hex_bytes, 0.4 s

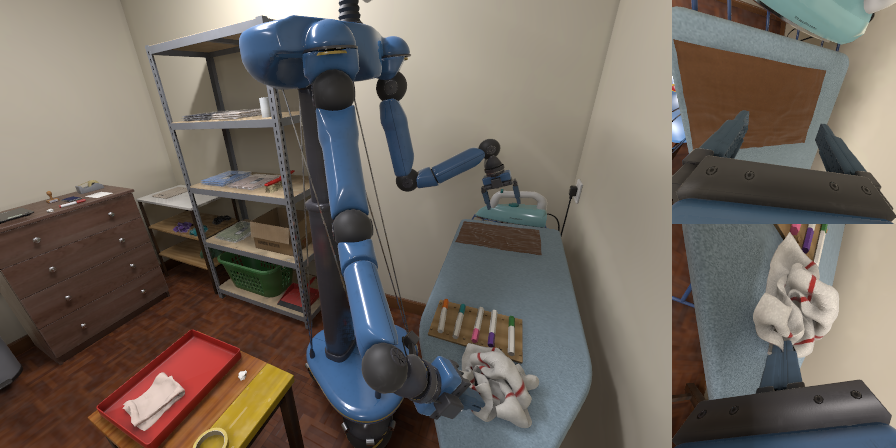R 218 561 385, 77 62 14, 61 -79 11, 2. L 625 461 1114, 29 94 -17, 82 -33 -47, 94. Base. Camera 1476, -3 41 91, 100 8 0

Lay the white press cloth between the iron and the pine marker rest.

7E1A3D6677EF796856F1280080080080080080000B800800800
